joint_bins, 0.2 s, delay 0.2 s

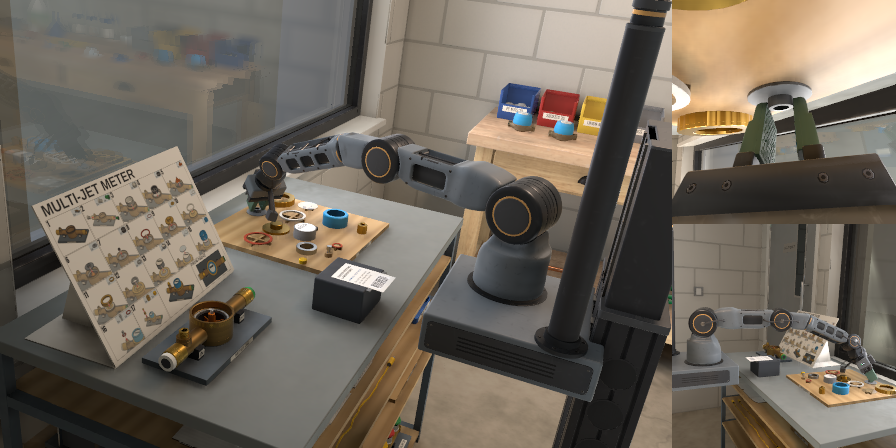R joints 16 80 32 -21 35 -145, 762 -242 37, 47 -35 -81, 60 80 0, 21. Torso joints 523. Base. Camera -25 1240 694, 32 -87 -38, -92 -39 10

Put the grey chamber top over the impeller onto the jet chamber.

117 99 179 99 120 176 43 128 128 128 128
